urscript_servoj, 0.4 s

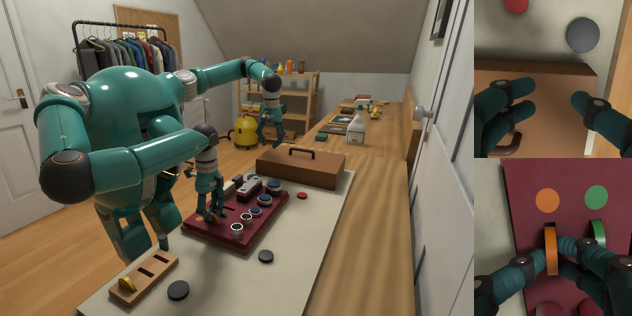R joints 74 48 -65 115 77 -89 -9, 385 -92 77, 0 5 -100, 1 100 5, 4, tips 0 -12 145, 12 9 146, -12 9 146. L joints 81 91 -71 121 -82 81 -131, 383 328 166, 0 0 -100, -100 -1 0, 30, tips 0 24 145, 12 -23 147, -12 -23 147. Torso joints 475. Base. Camera 775 -608 508, -47 80 -37, 87 50 -2
servoj([1.2941, 0.8313, -1.1397, 2.0120, 1.3465, -1.5587, -0.1528]) # right
rq_move(247) # right
set_thumb([0.000, -0.012, 0.145]) # right
set_index([0.012, 0.009, 0.146]) # right
set_middle([-0.012, 0.009, 0.146]) # right
servoj([1.4200, 1.5875, -1.2364, 2.1052, -1.4392, 1.4154, -2.2891]) # left
rq_move(193) # left
set_thumb([0.000, 0.024, 0.145]) # left
set_index([0.012, -0.023, 0.147]) # left
set_middle([-0.012, -0.023, 0.147]) # left
set_torso([0.475])
set_base([0.000, 0.000, 0.0000])

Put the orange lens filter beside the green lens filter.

servoj([1.2717, 0.8238, -1.1569, 2.0038, 1.3156, -1.5404, -0.1581]) # right
rq_move(255) # right
set_thumb([0.000, -0.003, 0.141]) # right
set_index([0.012, 0.002, 0.143]) # right
set_middle([-0.012, 0.001, 0.143]) # right
